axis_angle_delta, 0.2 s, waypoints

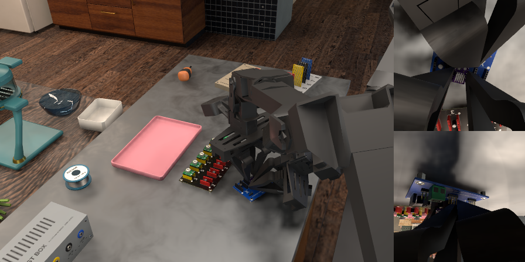R 345 52 21, 78 10 -62, -30 93 -22, 0. L 361 31 28, -6 2 -100, 44 90 -1, 14. Camera 183 592 550, 37 -73 -58, -90 -43 -5

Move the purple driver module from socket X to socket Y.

right position: 0.0 0.0 0.0
left position: 0.0 0.0 0.0; gripper: 2.9
